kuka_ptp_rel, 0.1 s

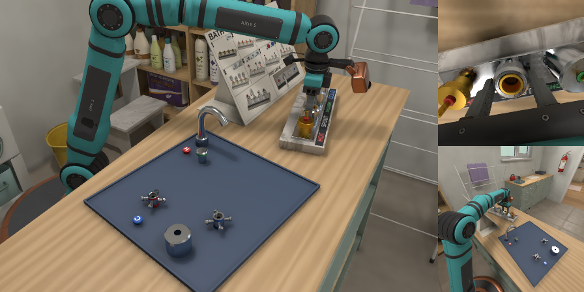R joints 4 16 85 0 80 14, 814 -52 69, 0 0 -100, 31 95 0, 53. Base. Camera 567 -1078 652, -2 82 -58, 100 2 -1

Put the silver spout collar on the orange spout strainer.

GRIP(68.2)
